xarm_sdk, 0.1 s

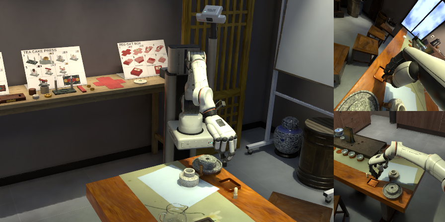R 749 -43 127, 4 3 -100, 93 37 5, 4, tips 22 53 177, 34 77 178, 9 78 178, -15 61 80, -31 59 73. Camera 2177 -654 926, -91 21 -36, 22 98 2
arm.set_servo_cartesian([748.7, -43.0, 127.5, 176.9, -0.9, 111.8])
arm.set_gripper_position(22)
arm.move_thumb(21.6, 52.8, 176.5)
arm.move_index(34.3, 77.0, 178.1)
arm.move_middle(9.2, 78.2, 178.1)
arm.move_ring(-14.6, 61.1, 80.2)
arm.move_little(-31.1, 59.1, 72.7)

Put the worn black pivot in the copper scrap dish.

arm.set_servo_cartesian([783.4, -32.5, 99.3, 175.6, -0.5, 109.9])
arm.set_gripper_position(0)
arm.move_thumb(22.5, 63.6, 173.6)
arm.move_index(33.0, 71.9, 176.2)
arm.move_middle(8.9, 72.3, 175.9)
arm.move_ring(-15.0, 61.5, 79.9)
arm.move_little(-30.0, 58.2, 73.1)
